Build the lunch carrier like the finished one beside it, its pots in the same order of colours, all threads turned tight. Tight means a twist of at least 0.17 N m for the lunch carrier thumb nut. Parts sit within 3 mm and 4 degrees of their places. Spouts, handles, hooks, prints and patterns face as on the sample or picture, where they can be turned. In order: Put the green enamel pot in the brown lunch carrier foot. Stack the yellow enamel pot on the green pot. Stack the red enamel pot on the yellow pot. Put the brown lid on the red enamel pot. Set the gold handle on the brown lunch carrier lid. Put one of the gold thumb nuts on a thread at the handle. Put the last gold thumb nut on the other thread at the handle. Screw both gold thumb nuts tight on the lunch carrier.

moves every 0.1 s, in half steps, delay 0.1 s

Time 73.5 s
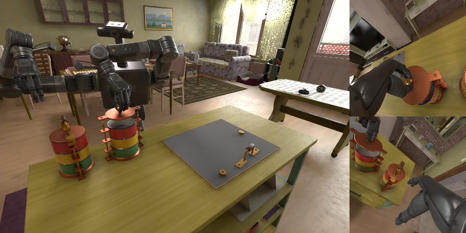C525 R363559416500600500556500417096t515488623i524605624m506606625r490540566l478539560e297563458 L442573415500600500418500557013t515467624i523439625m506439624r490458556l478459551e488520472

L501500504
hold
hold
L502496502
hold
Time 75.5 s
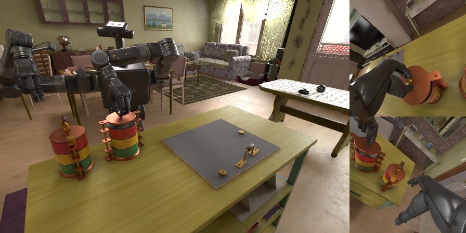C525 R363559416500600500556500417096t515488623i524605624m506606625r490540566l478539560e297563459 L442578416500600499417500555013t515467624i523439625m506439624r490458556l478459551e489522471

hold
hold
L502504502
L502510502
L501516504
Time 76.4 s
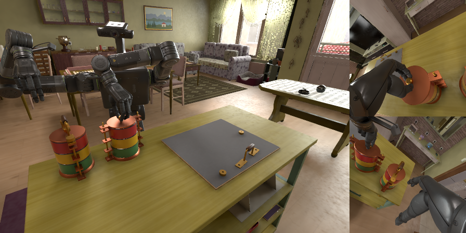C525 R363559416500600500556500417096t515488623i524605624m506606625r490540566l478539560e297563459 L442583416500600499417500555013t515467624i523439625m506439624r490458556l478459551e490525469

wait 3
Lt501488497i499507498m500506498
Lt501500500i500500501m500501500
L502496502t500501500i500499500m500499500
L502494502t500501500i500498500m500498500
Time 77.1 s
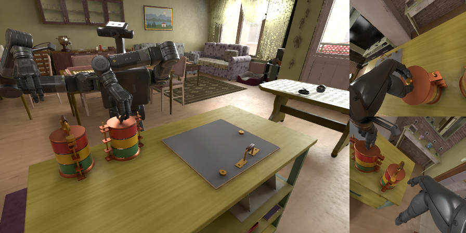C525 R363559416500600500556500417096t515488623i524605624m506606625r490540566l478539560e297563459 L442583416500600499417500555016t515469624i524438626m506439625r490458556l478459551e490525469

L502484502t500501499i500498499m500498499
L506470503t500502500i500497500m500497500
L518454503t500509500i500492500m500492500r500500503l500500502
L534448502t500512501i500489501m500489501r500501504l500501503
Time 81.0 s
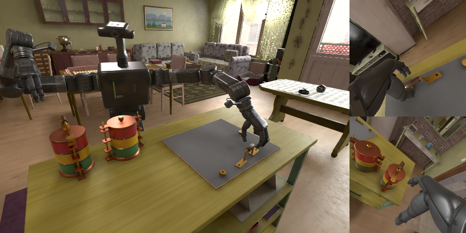C525 R363559416500600500556500417096t515488623i524605624m506606625r490540566l478539560e297563459 L580605406500600500431500572042t515482624i524424625m506425625r490460566l478461559e545555501

hold
hold
L502510502t500498500i500502500m500502500
L502522502t500492500i500508500m500508500
L500526502t500489500i500511500m500511500
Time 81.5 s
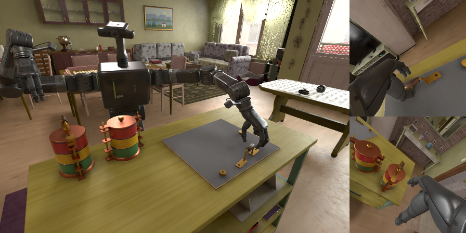C525 R363559416500600500556500417096t515488623i524605624m506606625r490540566l478539560e297563459 L580606406500600500431500572042t515482624i524425625m506425625r490460566l478461559e545556501

L500522502t500489500i500511500m501511500
L499512504t500491500
Lt500498500i500505500m500505500
L500498502i500504500m500504500
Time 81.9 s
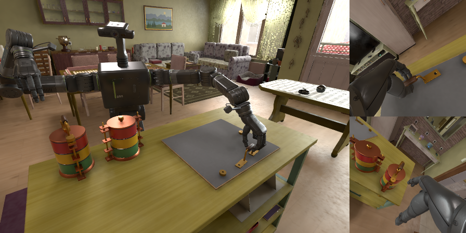C525 R363559416500600500556500417096t515488623i524605624m506606625r490540566l478539560e297563459 L580610406500600500431500572017t515469624i524437625m507437625r490460566l478461559e546558501

Lt501493498i499504499m499504499r500500499
Lt502481493i499507497m499507496r500500497l501500497
Lt503473489i498510495m499510494
Lt503475490i498511496r500500497
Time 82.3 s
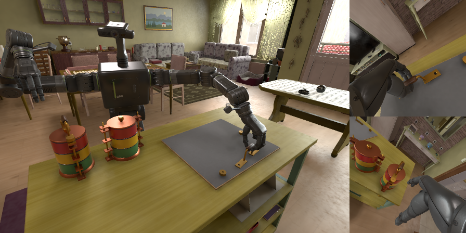C525 R363559416500600500556500417096t515488623i524605624m506606625r490540566l478539560e297563459 L580611406500600500431500572014t515468624i523440625m506440625r490460565l479461558e546558501

Li498513496m500512495r500500497l501500498
Ll500500498
L500492502r500500497l500500498
L498482502i498513495l500500498
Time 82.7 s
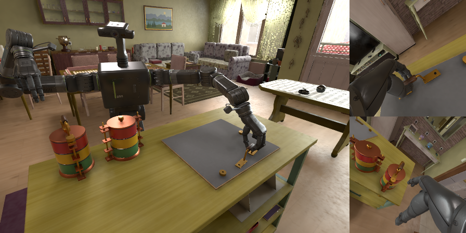C525 R363559416500600500556500417096t515488623i524605624m506606625r490540566l478539560e297563459 L580611406500600500431500572012t515466623i524440625m507440625r490460561l479461555e546558501

L491470502r500499497l500499498
L475454503
L455444504e499470514
L426446506r500499498l500499498e499462516
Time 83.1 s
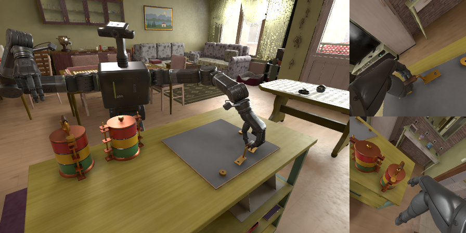C525 R363559416500600500556500417096t515488623i524605624m506606625r490540566l478539560e297563459 L578606406500600500431500572012t515467623i524440625m507440625r490459558l479460553e546556502

L405456509
L393458508500502500500
L390462510r499498499l500499500
L389460508e489470496
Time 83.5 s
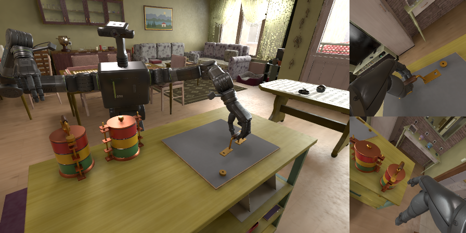C525 R363559416500600500556500417096t515488623i524605624m506606625r490540566l478539560e296563459 L560596407500600500431500573012t515467623i524440625m507440625r490459556l478459551e546549505

L387460507e484464489
L388462510
L388460510
L390462510
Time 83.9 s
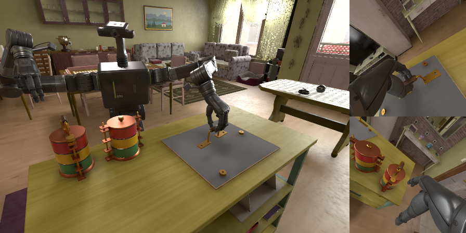C525 R363559416500600500556500417096t515488623i524605624m506606625r490540566l478539560e296563459 L537588409500600499431501573012t515467623i524440625m507440625r490457556l478458551e543542504

L391460508e467462469
L391460508
L390460510
L390460510500502500500
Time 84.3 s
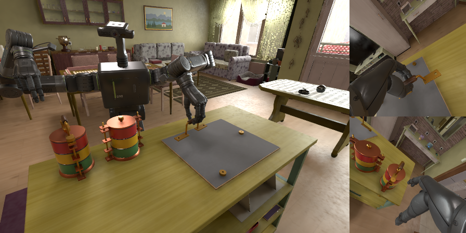C525 R363559416500600500556500417096t515488623i524605624m506606625r490540566l478539560e296563459 L514581410500600500431500573012t515467623i524440625m507440625r490457556l478458551e537536498

L390462510e450464462
L391462508e444460463
L391460508e440460464
L390460510e432464461
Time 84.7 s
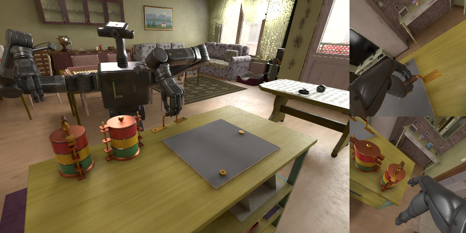C525 R363559416500600500556500417096t515488623i524605624m506606625r490540566l478539560e297563459 L492573412501600500432501573012t515467623i524440625m507440625r490457556l478458551e527528491

L392460510e429466464
L390460510e425468466
L392460510500502502500e422470469
L392462510e418472472
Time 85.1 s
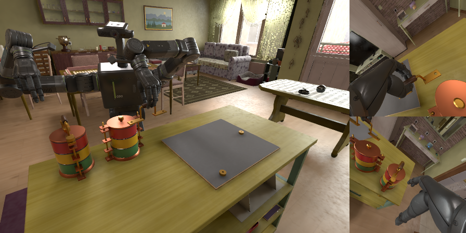C525 R363559416500600500556500417096t515488623i524605624m506606625r490540566l478539560e297563459 L469566413501600500432501573012t515467623i524440625m507440625r490457556l478458551e513521483

L397464509e417476476
L415478509t502477491m499512494e429486479
L435496508e446496482
L462518505e470504486
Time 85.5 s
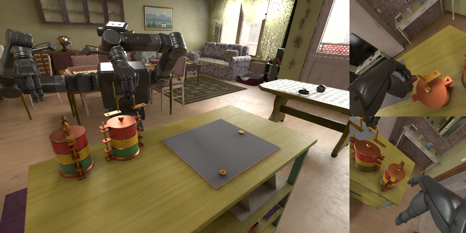C525 R363559416500600500556500417096t515488623i524605624m506606625r490540566l478539560e297563459 L448559415500600500433500574012t515467623i524440625m507440625r490457556l478458551e497516478

L481528503
L495522503
L499508504
hold
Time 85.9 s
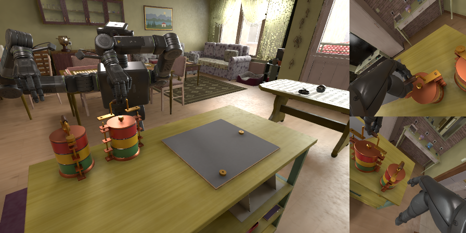C525 R363559416500600500556500417096t515488623i524605624m506606625r490540566l478539560e297563458 L442564415500600500433500574012t515467623i524440625m507440625r490457556l478458551e493517476

L502498502
hold
hold
hold
hold
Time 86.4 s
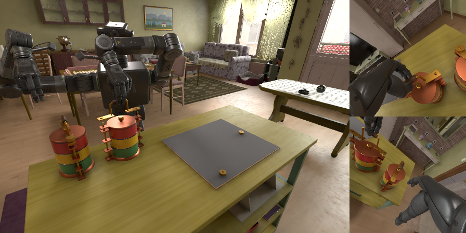C525 R363559416500600500556500417096t515488623i524605624m506606625r490540566l478539560e297563458 L442564415500600500433500574012t515467623i524440625m507440625r490457556l478458551e493517476

L503498505
hold
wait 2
L504500503498500500500
L503504505496500497500
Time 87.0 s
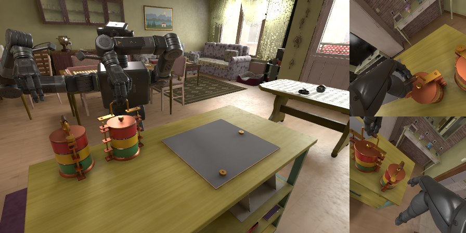C525 R363559416500600500556500417096t515488623i524605624m506606625r490540566l478539560e297563458 L442564416500600500433500574012t515467623i524440625m507440625r490457556l478458551e493517476

L501510504496500497500
L499512504496498497500
L501514504
L502512502498500500500
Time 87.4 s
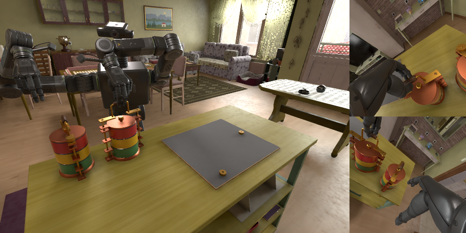C525 R363559416500600500556500417096t515488623i524605624m506606625r490540566l478539560e297563458 L442567416502600498432503573012t515467623i524440625m507440625r490457556l478458551e493518476

L502506502
L502502502
hold
hold
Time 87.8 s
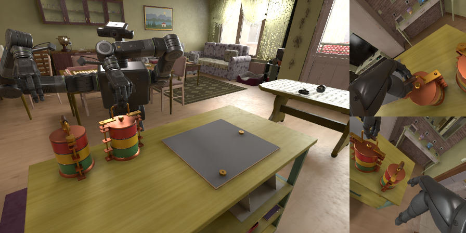C525 R363559416500600500556500417096t515488623i524605624m506606625r490540566l478539560e297563458 L442569416502600497432504573012t515467623i524440625m507440625r490457556l478458551e494518475

hold
L499506504
L499516504
L499518504
L502514502
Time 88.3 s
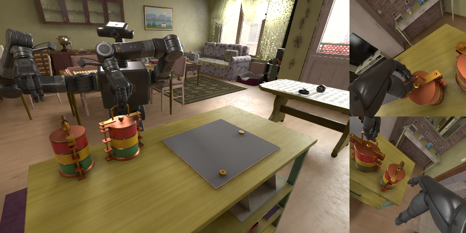C525 R363559416500600500556500417096t515488623i524605624m506606625r490540566l478539560e297563458 L442571416502600497432504574012t515467623i524440625m507440625r490457556l478458551e494519475

hold
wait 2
Lt501488497i499506498m499506498
L502496502t500499500i500501500m500501500
Lt500501500i500499500m500499500
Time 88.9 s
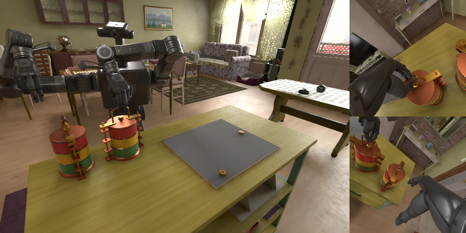C525 R363559416500600500556500417096t515488623i524605624m506606625r490540566l478539560e297563458 L442573416502600497432504573012t515467623i524440625m507440625r490457556l478458551e494520474

L501494504t500501500i500498500m500498500
L501482504t500501499i500498499m500498499
L504468503t500502500i500497500m500498500
L513450507t500508500i500491500m500492500r500501504l501502502e503480517
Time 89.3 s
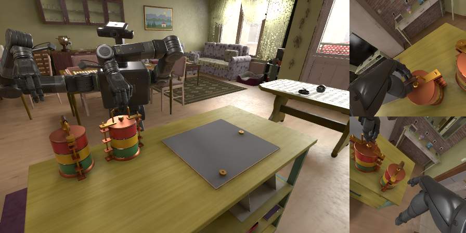C525 R363559416500600500556500417096t515488623i524605624m506606625r490540566l478539560e297563458 L442571416502600497432504574017t514469624i524438625m507437625r490457556l478458551e494519475

L526442511500502500500t500514501i500486501m500486501l500501503e514476525
L548452517500506498500t501513500i500487500m500486500r500502507l501502505e535482529
L567474521502508498500t501509500i500492500l500501504e555494531
L585502524503508496500t500504500r500499503
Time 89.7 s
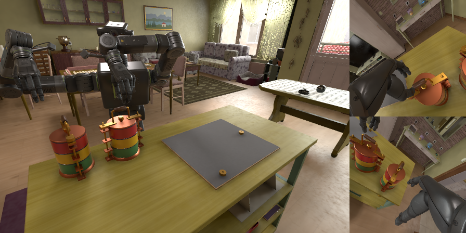C525 R363559416500600500556500417096t515488623i524605624m506606625r490540566l478539560e297563459 L447562417503600497434504575042t515481624i524424625m507424625r490459560l478459554e498516479

L598524529503508496500r500500502l500500502
L604536532503510496500i500499500r500500502
L604536534503510496500l501500502e588530549
L602536531503510496500e583530556
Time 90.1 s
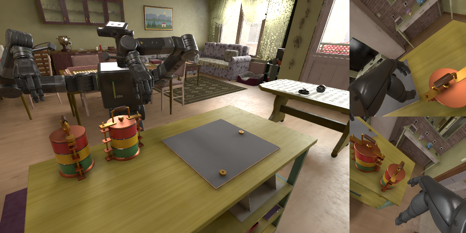C525 R363559416500600500556500417096t515488623i524605624m506606625r490540566l478539560e297563459 L466565422504600499439504579050t515486624i524421625m507421625r490459564l478460558e516519487

L600536531503508496500r500501501e578534559
L602538531503508496500l500501501e576542561
L602538531503510496500e571546566
L604536532503510496500e566546573
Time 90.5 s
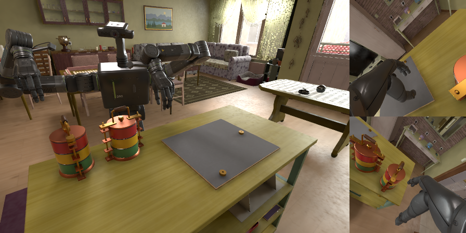C525 R363559416500600500556500417096t515488623i524605624m506606625r490540566l478539560e297563459 L487573429507600500444504583050t515486624i524421625m507421625r490460566l479461559e533527499

L604538532503510496500
L602536531503510496500
L604538532503510494500
L604538532503510494500
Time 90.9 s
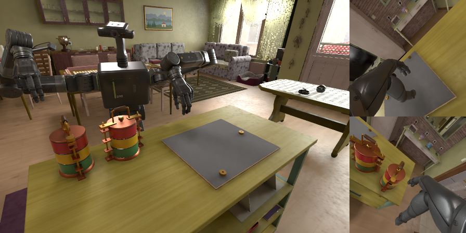C525 R363559416500600500556500417096t515488623i524605624m506606625r490540566l478539560e297563459 L509581434509600502451503587050t515486624i524421625m507421625r490460566l478461560e545537515

L602538531503508496500e530550579
L602536531503508496500e522546577
L602536531503510496500e517548574
L602538531503510496500e511548569
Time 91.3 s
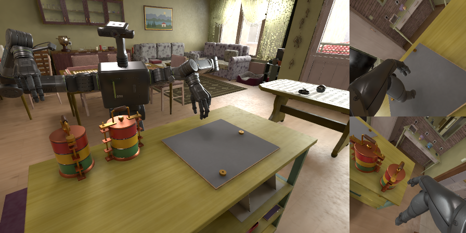C525 R363559416500600500556500417096t515488623i524605624m506606625r490540566l478539560e297563459 L530589441512599503456503590050t515486624i524421625m507421625r490460566l478461560e552548531

L602536531503510496500
L602536531503510496500
L602538531503510496500
L602538531501510494500
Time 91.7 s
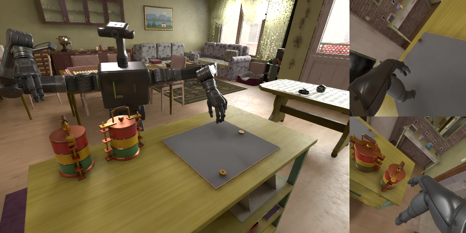C525 R363559416500600500556500417096t515488623i524605624m506606625r490540566l478539560e297563459 L551597447514599504463501593050t515486624i524421625m507421625r490460566l478461560e554558544

L602538531501510494500
L602536529503508496500
L598536529503508496500
L587536526501508496500
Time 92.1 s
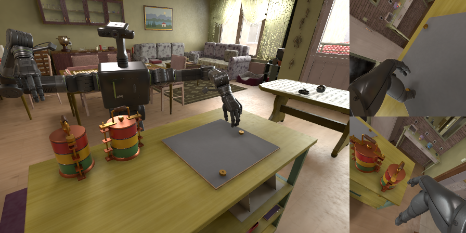C525 R363559416500600500556500417096t515488623i524605624m506606625r490540566l478539560e297563459 L573606453517598505470501595050t515486624i524421625m507421625r490460566l478461560e553564552

L573536524501508496500
L548536515
L523534506500502498500
L508522501
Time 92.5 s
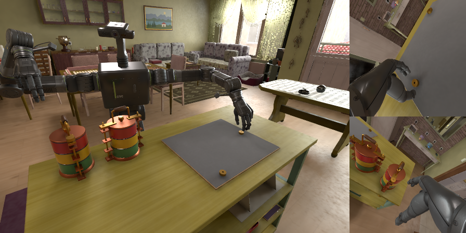C525 R363559416500600500556500417096t515488623i524605624m506606625r490540566l478539560e297563459 L588614457519598505475500597050t515486624i524421625m507421625r490460566l478461560e553566554

L500508500
hold
hold
hold
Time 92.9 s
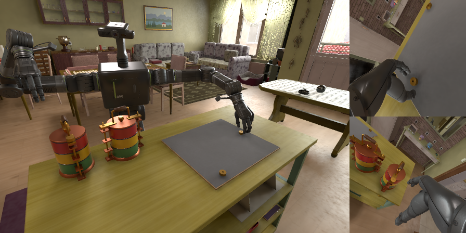C525 R363559416500600500556500417096t515488623i524605624m506606625r490540566l478539560e297563459 L589617457520598505475500597050t515486624i524421625m507421625r490460566l478461560e553566553

hold
hold
L496496499
hold
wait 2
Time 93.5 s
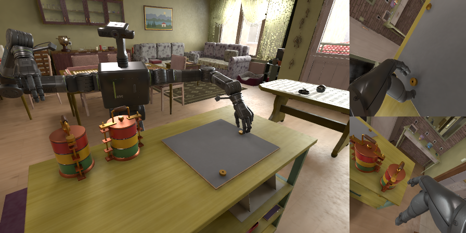C525 R363559416500600500556500417096t515488623i524605624m506606625r490540566l478539560e297563459 L589617457520598505475500597050t515486624i524421625m507421625r490460566l478461560e553566553

L500510500t500497500i500503500m500502500
L500522500t500492500i500508500m500508500
L500526500t500488500i500512500m500511500
L498518500t500489500i500512500m500511500
L498510502t500490500i500511500m500511500
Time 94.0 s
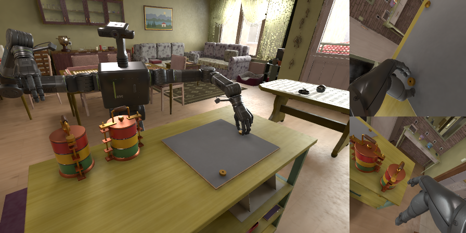C525 R363559416500600500556500417096t515488623i524605624m506606625r490540566l478539560e297563459 L589620457520598505475500597036t515479624i524428625m507428625r490460566l478461560e553566553

Lt500492500i500505500m500504500
L500502502t500503500i500501500m500502500
Lt501494498i499504499m499503499r500500499l501500499
Lt502486495i499508497m499507497r500500497l501500497
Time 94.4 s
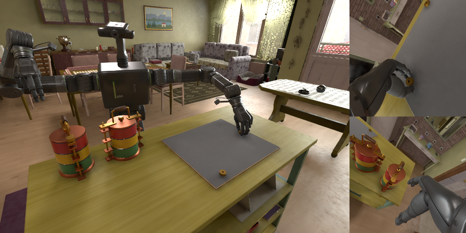C525 R363559416500600500556500417096t515488623i524605624m506606625r490540566l478539560e297563459 L589621457520598505475501597023t515473625i524435626m507435626r490460566l478461560e553567553

Lt503478493i498510497m499509496
Lt502480494r500500497l501500497
Li498511497m500509496r500500497l501499497
hold
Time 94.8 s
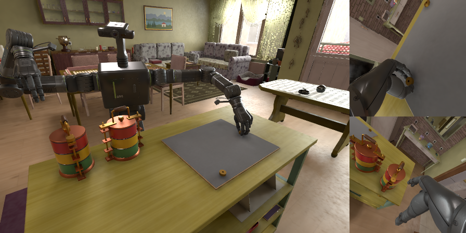C525 R363559416500600500556500417096t515488623i524605624m506606625r490540566l478539560e297563459 L589622457520598505475501597019t516470624i524436625m506437625r490460563l479461557e553567553

L501498504t501482494r500500497l500500498
L499488504m500509497l500500498
L494474501r500499497l500500498e502492500
L479454492500502498500t500488497i499508498m500506498l500499498e502488500
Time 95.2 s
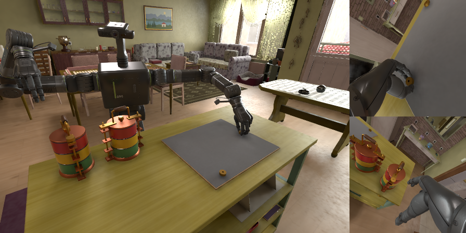C525 R363559416500600500556500417096t515488623i524605624m506606625r490540566l478539560e297563459 L589621457520598505475500597019t516470624i524436625m506437625r490460560l479461554e553567553

L460444486r500499498e503488496
L435448480500504500500r500499499l500499499e501490492
L414454472r500499499l500499499
L402458467500504500500
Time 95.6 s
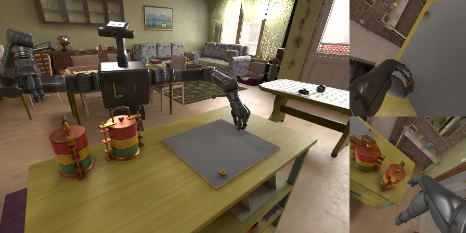C525 R363559416500600500556500417096t515488623i524605624m506606625r490540566l478539560e297563459 L581612455520598505476500597020t515471624i524437626m506437625r490459557l479460552e553564553

L398462467502504500500t500485496r499499499
L399460465502504500500t500483495i499509497m500507497r499499499l500499500
L398460467500504500500t501481494i498510497m500508497r499498499e499472459
L398460467500504502500t501481494m500509497e500466455
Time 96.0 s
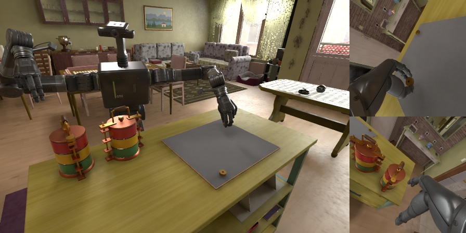C525 R363559416500600500556500417096t515488623i524605624m506606625r490540566l478539560e297563459 L561604448521598505479500598019t514471624i524437625m506437625r490458556l478459551e554561547

L400460467500504502500e497460449
L398460467500504500500t501484495i499509497m500507497e495460440
L398460467500504500500t501487497i499507498m500506498e491458437
L398460467500504502500e486456432
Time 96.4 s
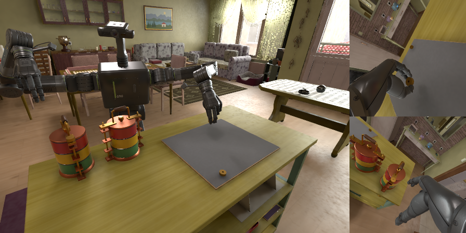C525 R363559416500600500556500417096t515488623i524605624m506606625r490540566l478539560e297563459 L540596441521598504481500598019t514471624i524437625m506437625r489457556l478458551e553553537

L400460467500504502500e481454429
L400460467500504500500t501486496e475452426
L400460469500504500500e469452425
L400460467500504500500e463450426
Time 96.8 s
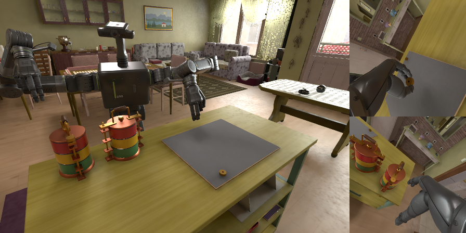C525 R363559416500600500556500417096t515488623i524605624m506606625r490540566l478539560e297563459 L519588433521598503484500599020t514471624i524437625m507436625r489457556l478458551e550544522

L400458467500504502500e455452424
L400460467500504502500e450454428
L400460469500506500500e444454430
L400460469e440458432
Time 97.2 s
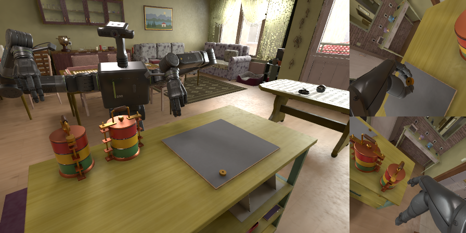C525 R363559416500600500556500417096t515488623i524605624m506606625r490540566l478539560e297563459 L498580426520598503487500599020t514471624i524437626m507436625r489457556l478458551e541534507

L400458469498504500500e433460435
L400458469498504502500e430462440
L400460469500504502500e425466443
L402460469500504500500e421470445
